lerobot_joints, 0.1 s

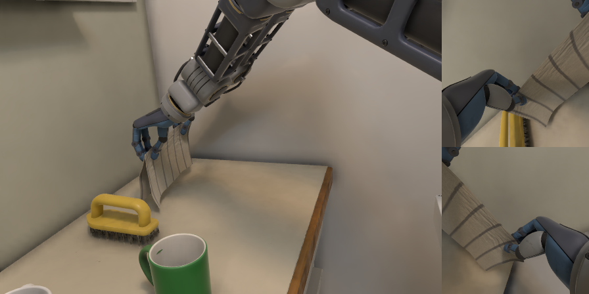R joints 24 52 -5 76 84 30 -103, 865 -371 128, 26 3 -97, 96 12 26, 0, tips 13 28 104, 18 40 105, 4 40 106, -10 38 102. L joints -30 55 8 71 -80 37 100, 843 -198 127, 25 3 -97, -96 -12 -25, 0, tips 12 -29 105, 18 -41 105, 4 -41 106, -11 -40 103. Torso joints 572. Camera 403 418 374, 38 -87 -32, -92 -37 -9
{"right_j1.pos": 24.3, "right_j2.pos": 52.3, "right_j3.pos": -5.3, "right_j4.pos": 76.4, "right_j5.pos": 84.4, "right_j6.pos": 29.8, "right_j7.pos": -103.1, "right_grip.pos": 0, "right_thumb_x.pos": 12.7, "right_thumb_y.pos": 28.1, "right_thumb_z.pos": 104.0, "right_index_x.pos": 17.8, "right_index_y.pos": 39.8, "right_index_z.pos": 104.7, "right_middle_x.pos": 3.7, "right_middle_y.pos": 40.2, "right_middle_z.pos": 105.8, "right_ring_x.pos": -10.4, "right_ring_y.pos": 38.1, "right_ring_z.pos": 102.5, "left_j1.pos": -30.0, "left_j2.pos": 54.9, "left_j3.pos": 8.3, "left_j4.pos": 71.1, "left_j5.pos": -79.6, "left_j6.pos": 37.1, "left_j7.pos": 100.4, "left_grip.pos": 0, "left_thumb_x.pos": 12.2, "left_thumb_y.pos": -29.1, "left_thumb_z.pos": 104.5, "left_index_x.pos": 18.3, "left_index_y.pos": -41.1, "left_index_z.pos": 105.2, "left_middle_x.pos": 3.9, "left_middle_y.pos": -41.1, "left_middle_z.pos": 105.9, "left_ring_x.pos": -11.1, "left_ring_y.pos": -40.0, "left_ring_z.pos": 102.8, "t1.pos": 572.1}

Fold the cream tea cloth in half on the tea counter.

{"right_j1.pos": 24.7, "right_j2.pos": 51.9, "right_j3.pos": -4.4, "right_j4.pos": 77.0, "right_j5.pos": 86.8, "right_j6.pos": 28.3, "right_j7.pos": -104.8, "right_grip.pos": 0, "right_thumb_x.pos": 17.6, "right_thumb_y.pos": 63.6, "right_thumb_z.pos": 84.9, "right_index_x.pos": 14.7, "right_index_y.pos": 18.3, "right_index_z.pos": 92.1, "right_middle_x.pos": 4.4, "right_middle_y.pos": 27.6, "right_middle_z.pos": 98.4, "right_ring_x.pos": -10.4, "right_ring_y.pos": 38.8, "right_ring_z.pos": 102.5, "left_j1.pos": -30.0, "left_j2.pos": 54.9, "left_j3.pos": 7.2, "left_j4.pos": 71.2, "left_j5.pos": -81.8, "left_j6.pos": 35.3, "left_j7.pos": 101.5, "left_grip.pos": 0, "left_thumb_x.pos": 18.3, "left_thumb_y.pos": -66.0, "left_thumb_z.pos": 83.3, "left_index_x.pos": 15.3, "left_index_y.pos": -19.3, "left_index_z.pos": 92.9, "left_middle_x.pos": 4.4, "left_middle_y.pos": -29.3, "left_middle_z.pos": 98.5, "left_ring_x.pos": -10.4, "left_ring_y.pos": -38.4, "left_ring_z.pos": 102.4, "t1.pos": 572.0}
